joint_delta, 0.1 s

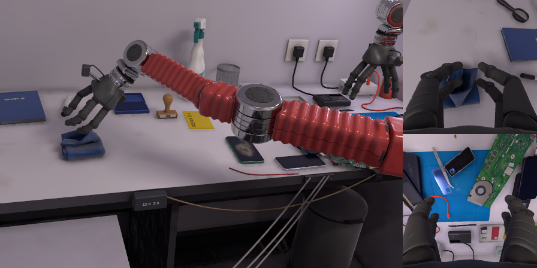R joints 111 4 -66 81 91 -115 -11, 532 48 906, 0 0 -100, 0 100 0, 126, tips 18 -74 147, 18 74 147, -18 74 147, -18 -74 147. L joints 108 63 -82 33 -133 69 -24, 573 893 837, 11 68 -72, 99 -3 13, 28, tips 18 22 146, 18 -21 147, -18 -22 146, -18 22 146. Torso joints 200. Camera -517 962 1358, 84 -32 -45, -31 -95 10

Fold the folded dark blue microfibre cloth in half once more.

R500500500499500500499500 L497482482516474558544500t500500500i500499500m500499500r500500500
